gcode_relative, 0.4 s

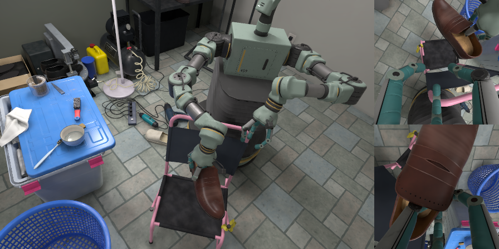R 637 -241 611, 2 -6 -100, 24 -97 7, 28, tips 0 4 140, 25 19 148, -24 19 147. L 537 -51 720, 32 -28 -90, 23 -91 36, 53, tips 0 35 147, 30 -17 147, -30 -17 147. Camera 1142 -343 1418, -68 4 -73, -6 99 11

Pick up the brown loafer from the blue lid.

T1 G91 G1 X8.1 Y61.6 Z0.8 A0.5 B0.0 C-2.4 S12.6
T2 G91 G1 X0.1 Y0.4 Z0.0 A0.0 B0.0 C0.0 S53.4
